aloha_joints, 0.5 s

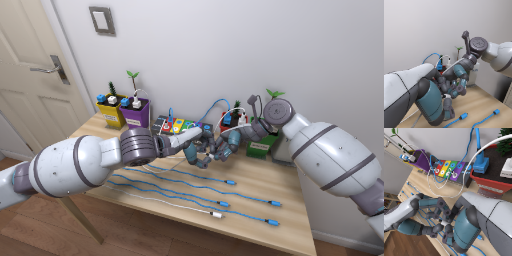R joints 110 36 -69 84 115 -82 46, 732 -8 110, -77 47 -43, 62 45 -64, 0, tips 24 43 133, 27 69 136, 9 56 80. L joints 96 50 -61 121 49 -44 75, 736 0 118, 9 -68 -72, -96 14 -25, 8, tips 24 -38 133, 26 -78 135, 9 -55 92. Torso joints 284. Base. Camera 334 -27 578, 74 18 -65, 25 -97 2
[1.677, 0.871, -1.070, 2.111, 0.856, -0.764, 1.301, 0.07, 0.024, -0.038, 0.133, 0.026, -0.078, 0.135, 0.009, -0.055, 0.092, 1.925, 0.621, -1.197, 1.467, 2.014, -1.423, 0.808, 0.00, 0.024, 0.043, 0.133, 0.027, 0.069, 0.136, 0.009, 0.056, 0.080, 0.284, 0.000, 0.000, 0.000]

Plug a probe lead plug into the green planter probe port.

[1.608, 0.866, -1.035, 2.131, 0.739, -0.735, 1.392, 0.00, 0.024, -0.043, 0.133, 0.027, -0.070, 0.135, 0.009, -0.055, 0.093, 1.925, 0.621, -1.197, 1.467, 2.014, -1.423, 0.807, 0.00, 0.028, 0.060, 0.124, 0.031, 0.052, 0.125, 0.009, 0.056, 0.080, 0.284, 0.000, 0.000, 0.000]
